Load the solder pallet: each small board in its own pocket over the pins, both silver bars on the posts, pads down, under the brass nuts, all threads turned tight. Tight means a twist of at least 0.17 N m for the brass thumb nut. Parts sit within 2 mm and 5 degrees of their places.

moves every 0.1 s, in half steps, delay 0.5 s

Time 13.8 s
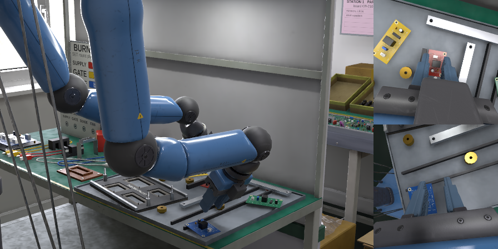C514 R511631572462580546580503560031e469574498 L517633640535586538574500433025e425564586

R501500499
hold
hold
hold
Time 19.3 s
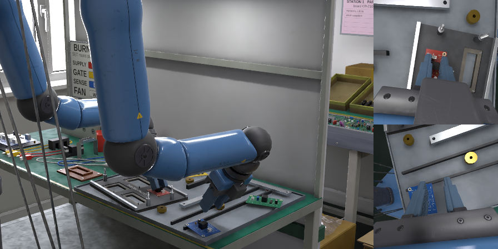C514 R511631572462580546580503560031e469574498 L479638618530586458418500442017e406570588

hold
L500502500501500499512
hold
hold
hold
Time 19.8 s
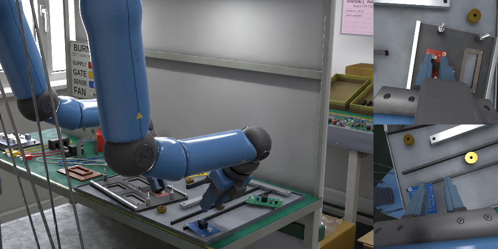C514 R511631572462580546580503560031e469574498 L479638618529586458418500442017e407570588

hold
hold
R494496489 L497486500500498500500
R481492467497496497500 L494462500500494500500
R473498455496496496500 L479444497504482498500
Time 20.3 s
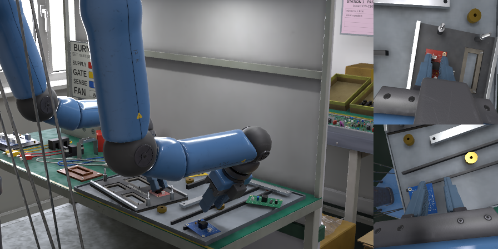C514 R511631572462580546580503560031e469574498 L479638618530586458418500442021e406570588

R477506460497496497500 L449436494508466497500
R483510471 L426444493510452498500
R491506486 L422464494513438498500
R498502496499500499500 L422482497516430501500
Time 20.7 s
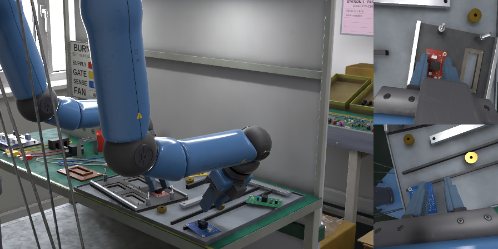C514 R510631570462581545580503561031e467574496 L479636618530586459419500441029e405571587

L423492499516426503500
L422496500513424506500
L413496498513422509500
L402496496512426511500
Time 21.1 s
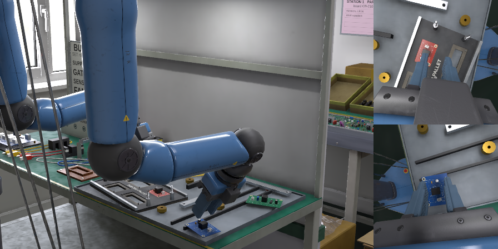C514 R505632563462582543578503563031e462574492 L467624618542588475440506421029e387574569

L392496492508436509500
L399496490503452508500
L423496490503472505500
L453498496502486504500
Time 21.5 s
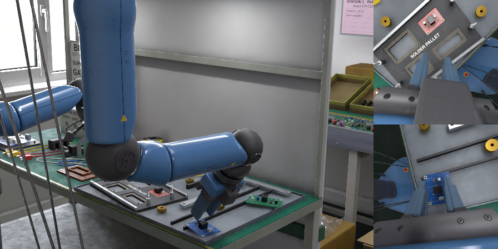C514 R505632563463583542578503563031e462574492 L450622617542590510492515402029e369570550

L480500498
hold
hold
hold
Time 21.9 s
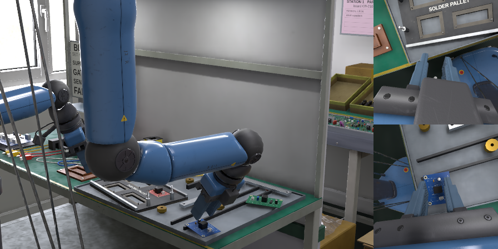C514 R505632563463583542578503563031e462574492 L428620615528591531532521408029e359563536

hold
hold
R499498499
hold
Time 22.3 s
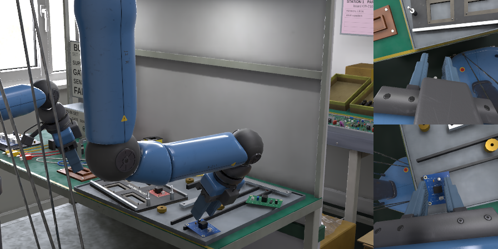C514 R505632563463583542578503563031e462574492 L424620615525591532535522409029e359562534

R499500501
hold
hold
R501510499503500500500
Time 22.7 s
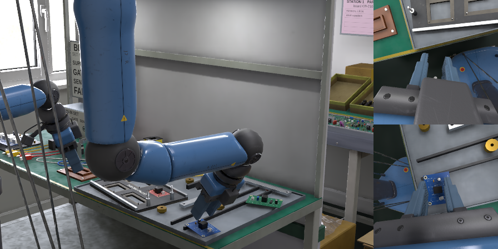C514 R505632562463583542578503563031e462574492 L424620615525591532535522409029e359562534

R501520499
R500524500
R500520500
R500514500
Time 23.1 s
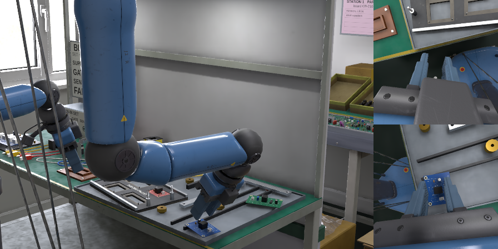C514 R505632563463583542578503563031e462574492 L424620615525591532535522409029e359562534

R501510501501500499483
hold
hold
hold
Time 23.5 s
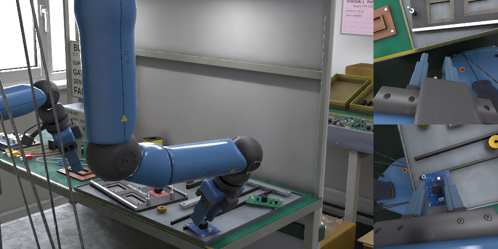C514 R505637563463582543578502563031e462574492 L424620615525591532535522409029e359562534

hold
hold
R500496500500500500496
R496474502
